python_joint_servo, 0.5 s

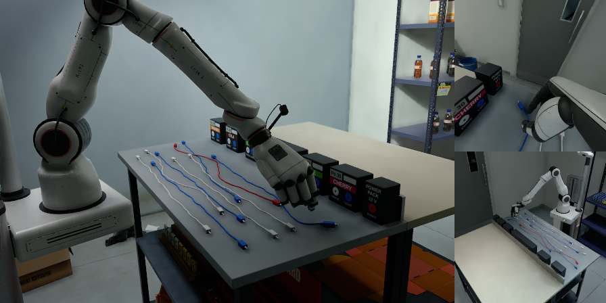R joints 34 19 118 -78 30 129, 537 -398 62, 39 -3 -92, -19 -98 -4, 6, tips 21 47 176, 23 87 178, 8 61 105, -14 57 94, -30 55 85. Torso joints 528. Base. Camera -206 -1062 492, 57 77 -28, 80 -61 -4
arm.servo_j([0.586, 0.340, 2.062, -1.364, 0.515, 2.258])
arm.gripper.move(0.006)
arm.move_thumb(0.021, 0.047, 0.176)
arm.move_index(0.023, 0.087, 0.178)
arm.move_middle(0.008, 0.061, 0.105)
arm.move_ring(-0.014, 0.057, 0.094)
arm.move_little(-0.030, 0.055, 0.085)
torso.move(0.528)
base.move(0.000, 0.000, 0.000)

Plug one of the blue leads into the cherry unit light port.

arm.servo_j([0.521, 0.415, 1.946, -1.280, 0.769, 2.285])
arm.move_thumb(0.020, 0.046, 0.176)
arm.move_index(0.022, 0.087, 0.178)
arm.move_middle(0.007, 0.061, 0.105)
arm.move_ring(-0.014, 0.058, 0.093)
arm.move_little(-0.031, 0.056, 0.084)
base.move(0.000, 0.000, 0.001)
